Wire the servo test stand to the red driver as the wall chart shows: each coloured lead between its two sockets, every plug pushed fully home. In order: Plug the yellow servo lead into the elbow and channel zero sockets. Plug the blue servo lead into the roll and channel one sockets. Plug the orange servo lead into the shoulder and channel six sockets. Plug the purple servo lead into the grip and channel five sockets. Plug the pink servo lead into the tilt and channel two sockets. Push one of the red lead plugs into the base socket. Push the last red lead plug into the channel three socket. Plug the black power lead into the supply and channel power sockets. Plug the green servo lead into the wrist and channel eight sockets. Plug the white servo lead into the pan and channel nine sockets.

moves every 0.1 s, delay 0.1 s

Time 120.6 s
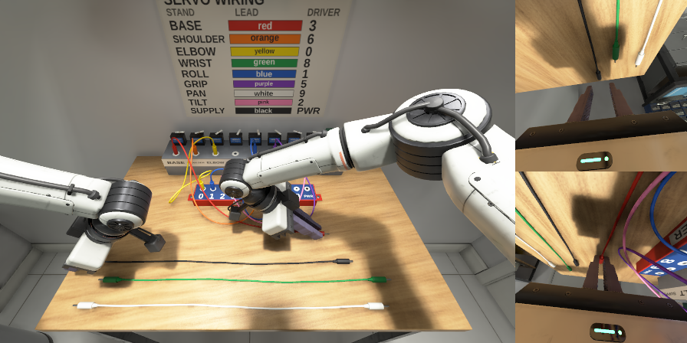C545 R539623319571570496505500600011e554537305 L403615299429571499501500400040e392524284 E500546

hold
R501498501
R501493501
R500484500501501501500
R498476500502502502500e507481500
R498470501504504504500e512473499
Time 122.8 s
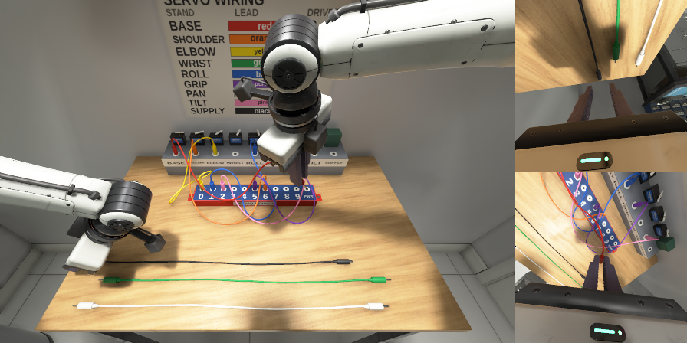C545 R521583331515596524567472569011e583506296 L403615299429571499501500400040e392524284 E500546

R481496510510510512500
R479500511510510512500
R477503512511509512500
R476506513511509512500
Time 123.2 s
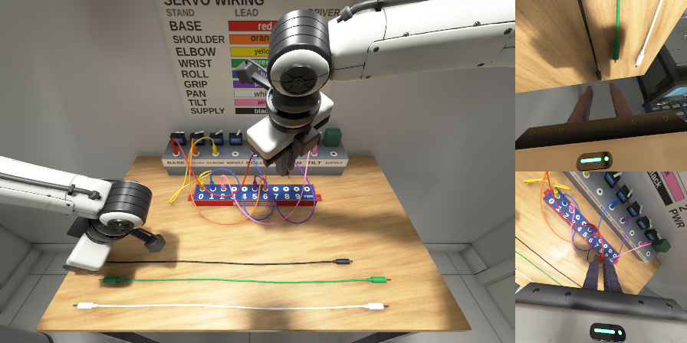C545 R512581335503593538581476554011e583506297 L403615299429571499501500400040e392524284 E500546

R475508513511509512500e490504504
R475508513511509512500
R475507512511510512500
R475507512510510513500
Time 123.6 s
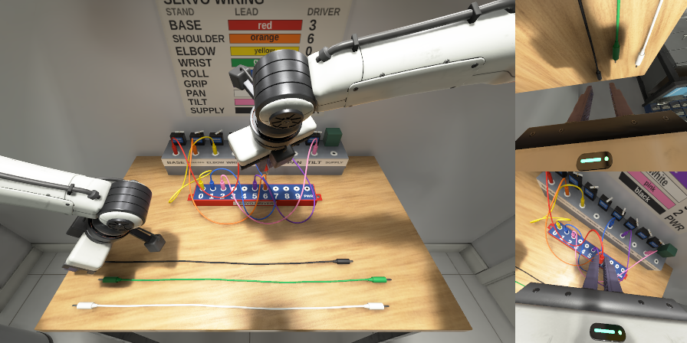C545 R502584341493585553591484538011e578509299 L403615299429571499501500400040e391524284 E500546

R475508513510509512500
R477511513510508510500
R479515511509507509500
R482521509506505507500e481518507
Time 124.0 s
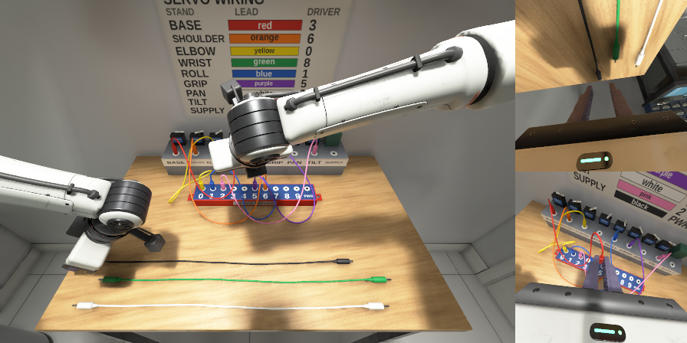C545 R491589346488575565597495524011e570516302 L403615299429571499501500400040e391524284 E500546

R485526508504503505500e481519506
R488530506e484521505
R491531504e487522504
R494527503500500500500e491519503
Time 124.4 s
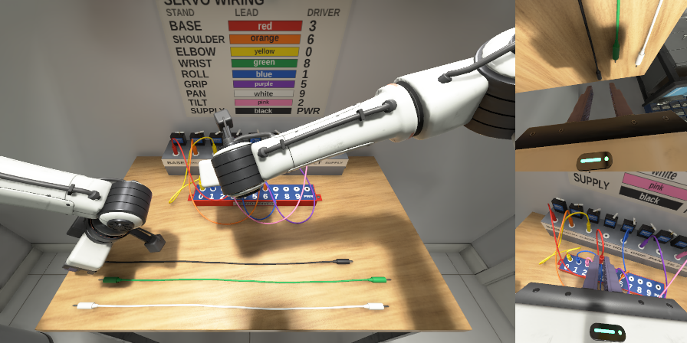C545 R485601349486571569598500520011e562525305 L403615299429571499501500400040e392524284 E500546

R497521502e493513502
R499514501
R499508500
hold
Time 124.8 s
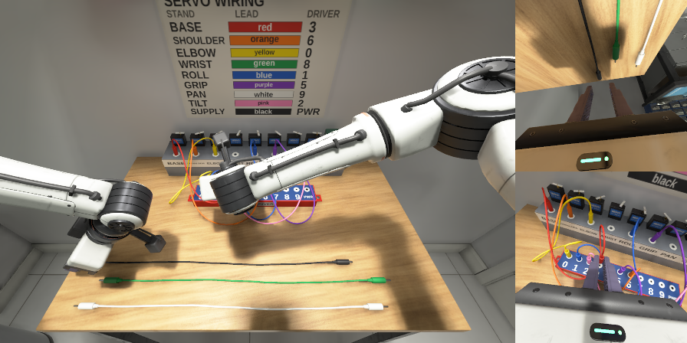C545 R483609350486570570598500519011e560530305 L403616299429571499501500400040e392524284 E500546

hold
hold
R500500500500497500500
R500500500500494500500
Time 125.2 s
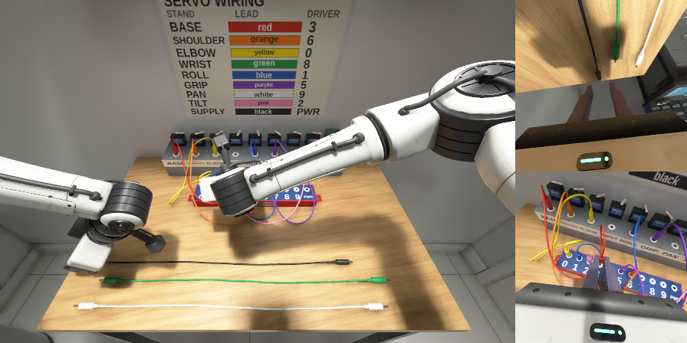C545 R483610350486571569598500520011e561530305 L403616299429571499501500400040e392524284 E500546

R501500500500490500500
R500500500500486500500
R500500500500484500500
R500500500499485500500
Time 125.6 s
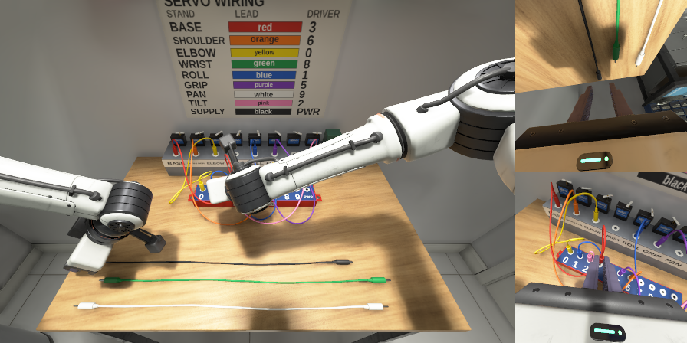C545 R483610350474570566593500536011e569528305 L403616299429571499501500400040e392524284 E500546

R500500500499488500500e515494497
R500500500500491500500
R500500500
hold
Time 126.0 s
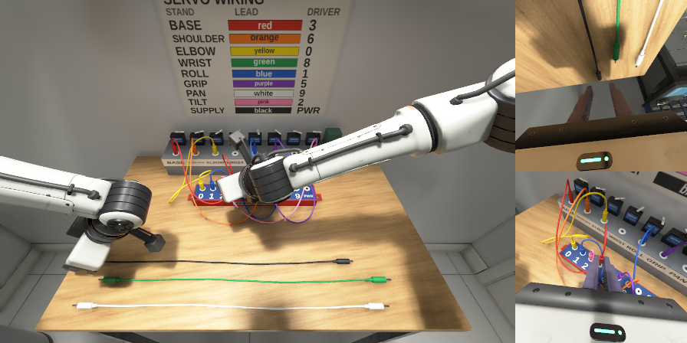C545 R483609350464571561586500551011e574526304 L403615299429571499501500400040e391524284 E500546

R500501500500500500500
hold
hold
R500502500
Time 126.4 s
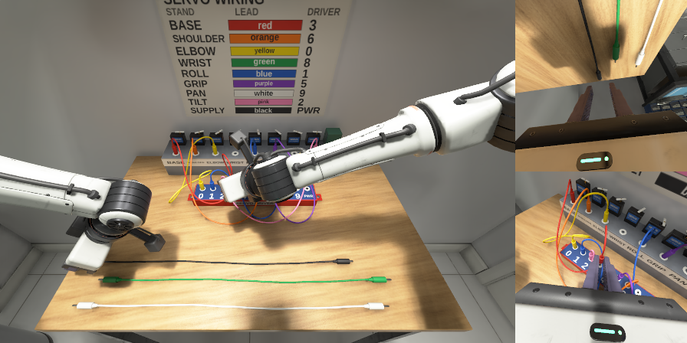C545 R483609350464571561586500551011e574526304 L403615299429571499501500400040e391524284 E500546

R500504500
R502504500
R505502500
R512501500
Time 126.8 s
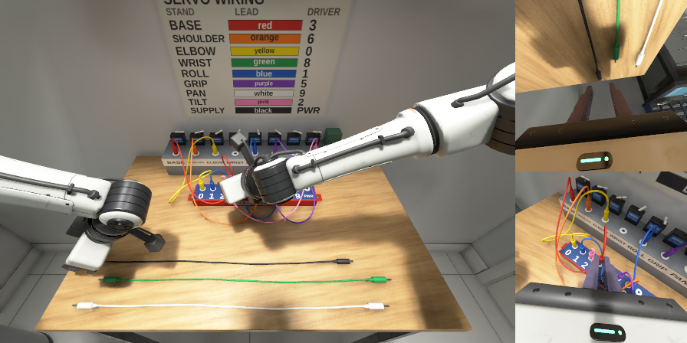C545 R484610350464571561586500551011e575527304 L403615299429571499501500400040e391524284 E500546

R517501500
R514500501e512496497
R506499501
R495498500
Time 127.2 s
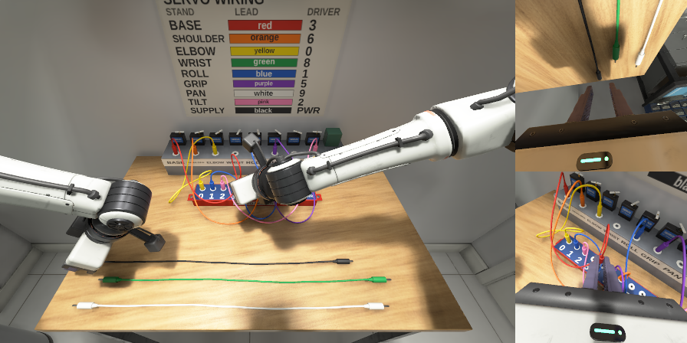C545 R489610350463570561586500552011e579526303 L403615299429571499501500400040e391524284 E500546

R487497500
R485497500
R487497500
R492498500
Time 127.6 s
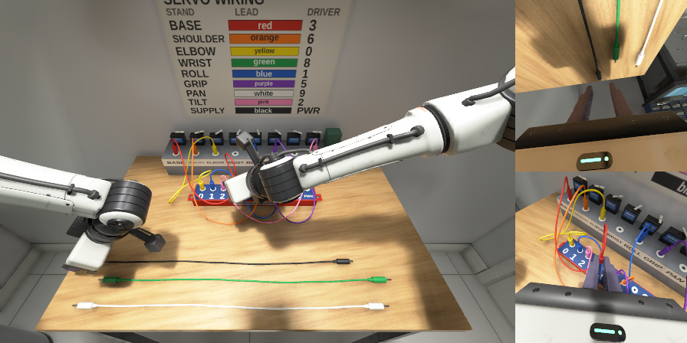C545 R485609350464571561586500551011e575526304 L403615299429571499501500400040e392524284 E500546

hold
hold
hold
R500502499
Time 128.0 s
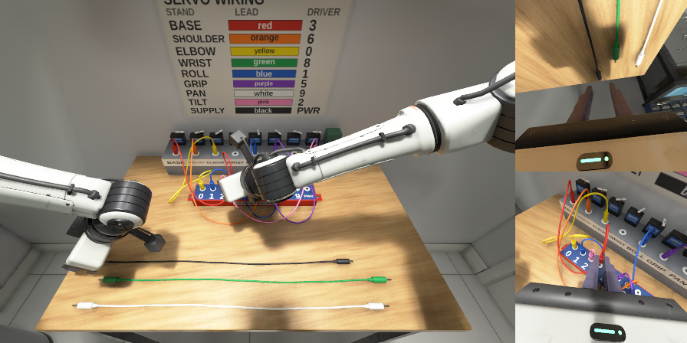C545 R483609350464571561586500551011e574526304 L403615299429571499501500400040e391524284 E500546

R500504499
R500507500
R500509500
R500508500e497504501
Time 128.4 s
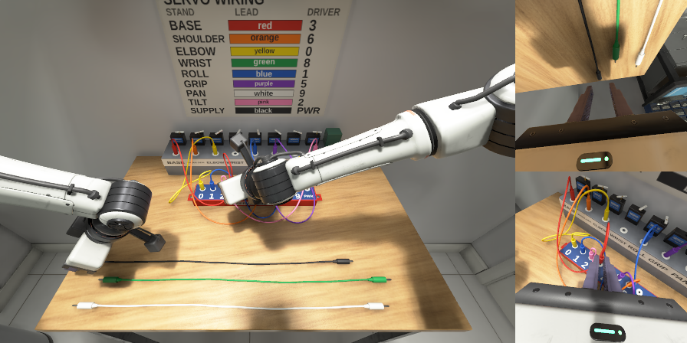C545 R483611350464570561586500551011e574528304 L403615299429571499501500400040e391524284 E500546

R500508500e497502501
hold
hold
hold
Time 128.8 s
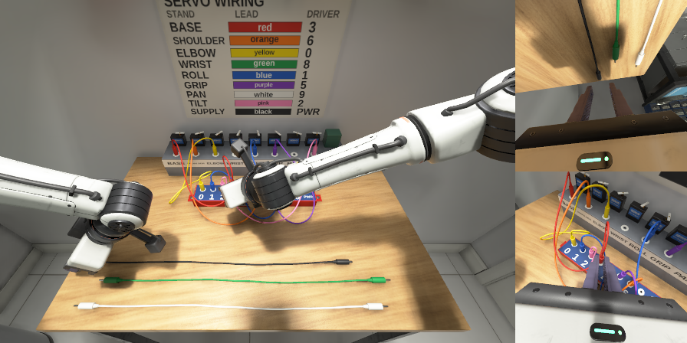C545 R483614350464570561586500551011e573530304 L403616299429571499501500400040e392524284 E500546

R500505500
R500508500
R500511500
R500514500
R500514500
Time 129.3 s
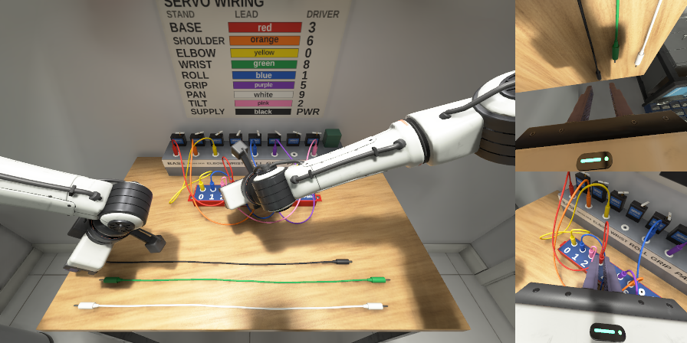C545 R483615350463570562586500551011e573532305 L403616299429571499501500400040e392524284 E500546

R500512500
R500510500
R500508500
R500506500
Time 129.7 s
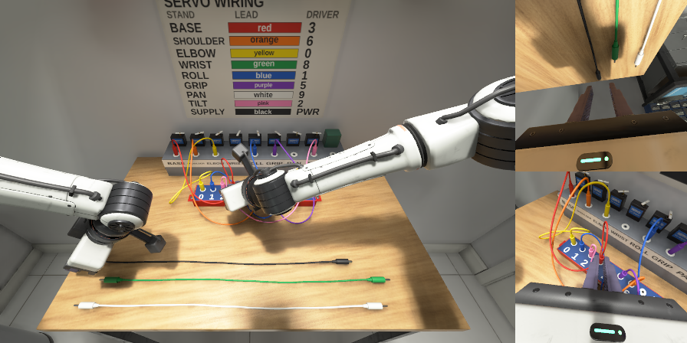C545 R483615351463569562586500551011e574532305 L403616299429571499501500400040e392524284 E500546

R500503500
hold
hold
R500503499499500499514
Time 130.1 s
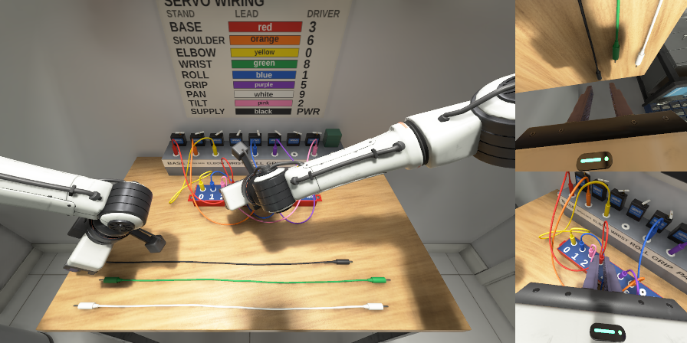C545 R483615350463570561586500551011e574532305 L403616299429571499501500400040e392524284 E500546

R500503499499500499508
hold
hold
R500502500
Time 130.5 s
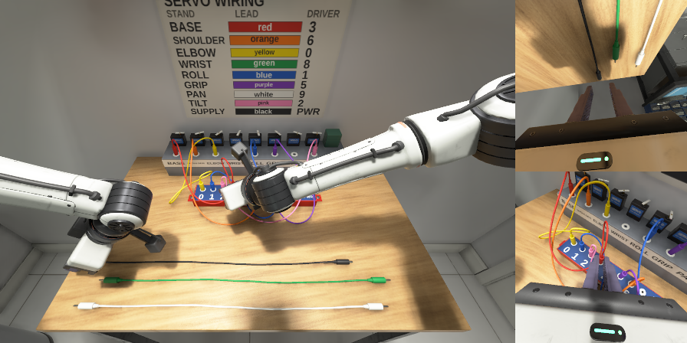C545 R483616350464570561586500551025e573532305 L403616299429571499501500400040e392524284 E500546

hold
R500499500
R501497499
R502495497
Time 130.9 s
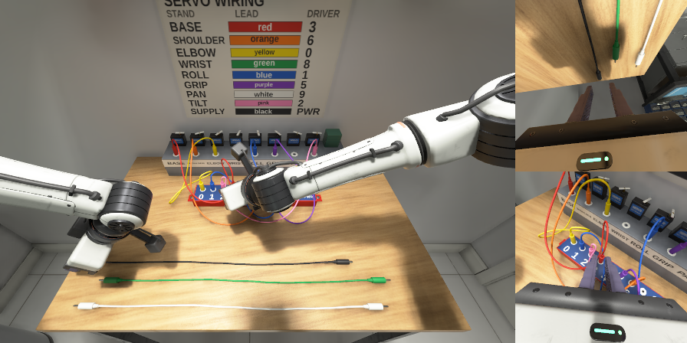C545 R483616350464571561586500551019e573531304 L403616299429571499501500400040e392524284 E500546

R504489493500499500504e505489498
R506483490499499500508e506484497
R508479488498499498500e509476495
R510476487497497495521
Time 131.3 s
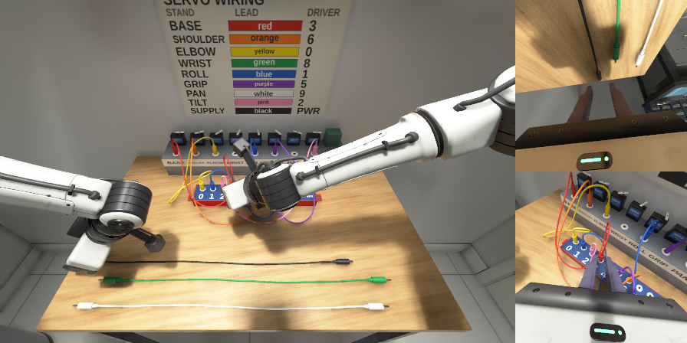C545 R486609346464571560585500552019e576524303 L403615299429571499501500400040e392524284 E500546

R512477487495495491500
R512477489494494489509
R514480490493493487500
R515483490492492486500
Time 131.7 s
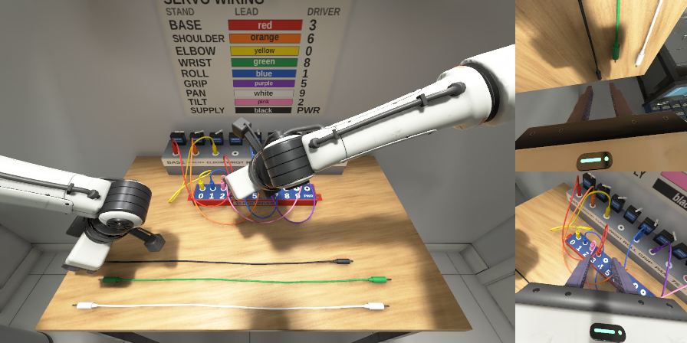C545 R491599341470580552580492559049e577508299 L403615299429571499501500400040e391524284 E500546

R517486489491492486500
R518488487491492486500
R521491485492492485500e498485493
R522493484492492485504e498487494
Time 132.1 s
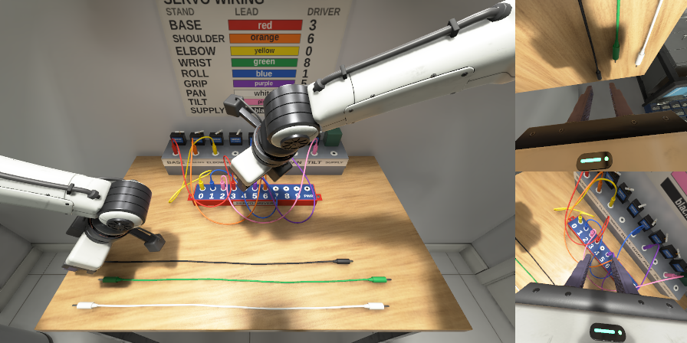C545 R499593336482590539570484570049e577500295 L403615299429571499501500400040e391524284 E500546

R524495483491492486500
R525497483491492486500
R526499483492492486500
R526500482492492485504
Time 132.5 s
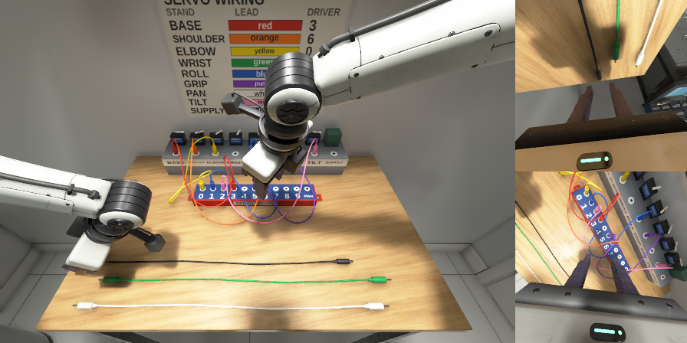C545 R509591329498596526556479580053e578497293 L403615299429571499501500400040e391524284 E500546

R527502482492493485497
R527505482492493486500e494497500
R528507481492492486500e493498500
R527508481492492485507e493500502
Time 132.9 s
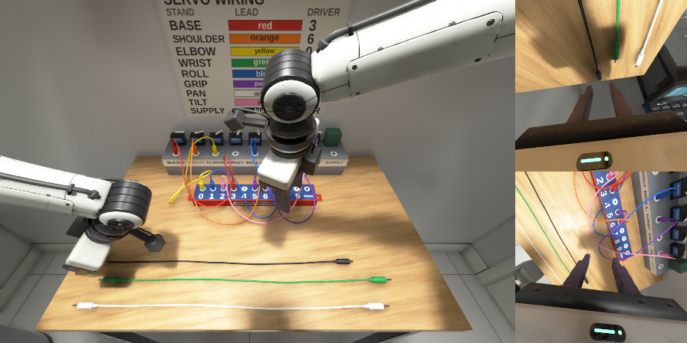C545 R521592321517597516542478588050e576496293 L403615299429571499501500400040e391524284 E500546

R527510482492492485500e491502503
R526511483492492486500
R525512483491492486500
R523513484491492486500
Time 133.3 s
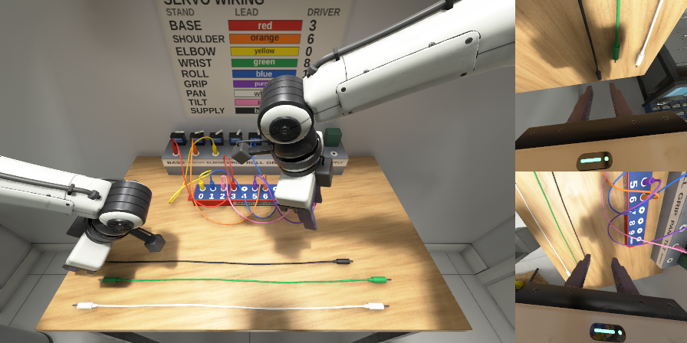C545 R533596313536593508526482595050e573498295 L403615299429571499501500400040e391524284 E500546

R522515485492492486500
R521516485492492485500
R520519486492492485500
R518522488493492486500e477517509
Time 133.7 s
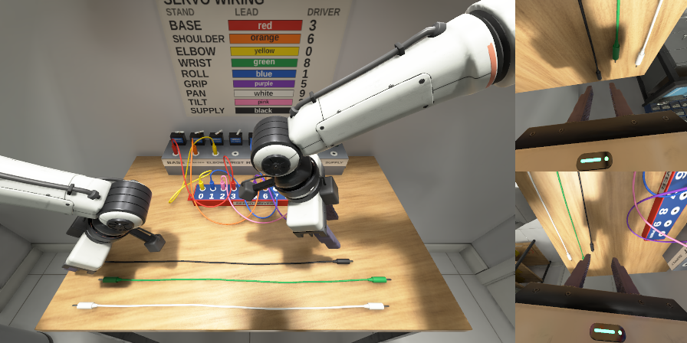C545 R543603307555583503511490599050e565504299 L403615299429571499501500400040e391524284 E500546

R516522489494493488500e478518508
R514521491494494490500e482519507
R510517494495496493500e489519506
R506512496497498495500e496517505
